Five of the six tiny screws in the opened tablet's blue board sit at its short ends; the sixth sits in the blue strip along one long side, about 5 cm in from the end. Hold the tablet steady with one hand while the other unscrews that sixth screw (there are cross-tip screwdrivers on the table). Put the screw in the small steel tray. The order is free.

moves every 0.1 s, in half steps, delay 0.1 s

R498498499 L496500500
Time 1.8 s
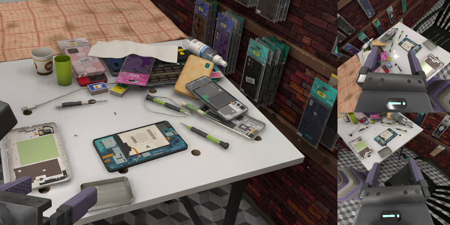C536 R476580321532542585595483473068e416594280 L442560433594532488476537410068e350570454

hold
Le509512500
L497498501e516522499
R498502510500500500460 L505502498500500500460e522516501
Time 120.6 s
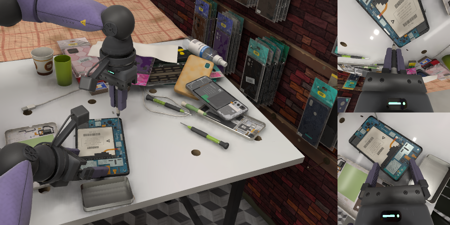C536 R470636390546559567582501443068e451609303 L480622419500600500417500556009e425573428

L500502500
L497502501
L492502503
L495502502
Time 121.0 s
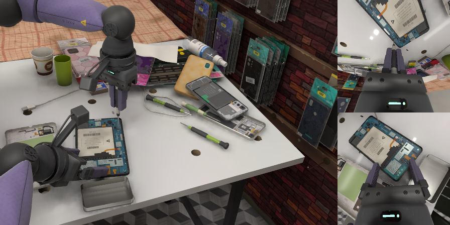C536 R470636390546558567582501443068e451609303 L480622418500600500417500556009e425573427

hold
L498502499
hold
hold
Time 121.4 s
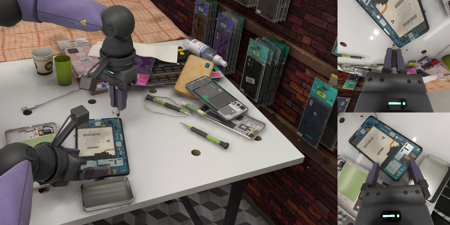C536 R470636390546559567582501443068e451609303 L480622419500600500417500556009e425573428

L498502499
hold
L497502501
L494502504
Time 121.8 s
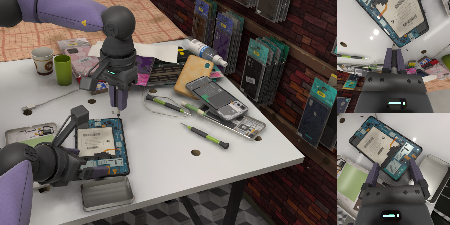C536 R470636390546559567582501443068e451609303 L480622418500600500417499556009e425573427

L496502500
L497502497
L498502499
L498502504
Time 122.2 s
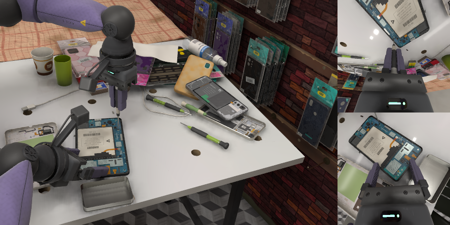C536 R470636390546559567582501443068e451609303 L480622418500600501417500556009e425573427

L495502502
L492502498
L494502499
L497502501
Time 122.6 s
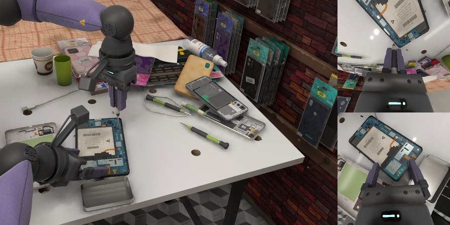C536 R470636390546559567582501443068e451609303 L480622418501600500417500556009e424573428

hold
hold
L499502502
hold
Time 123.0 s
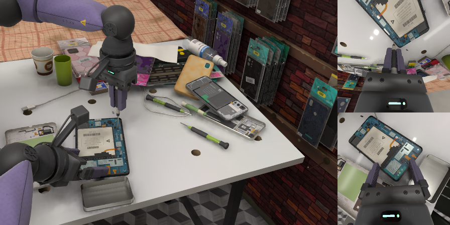C536 R470636390546558567582501443068e451609303 L480622419500600500417500556009e425573428

L496502500
L493502501
L496502500
L499502497
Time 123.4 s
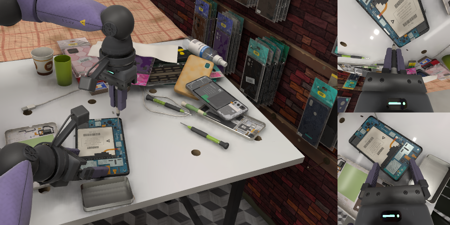C536 R470636390546559567582501443068e451609303 L480622419500600500417500556009e425573428

L498502499
L494502504
L495502502
L495502496
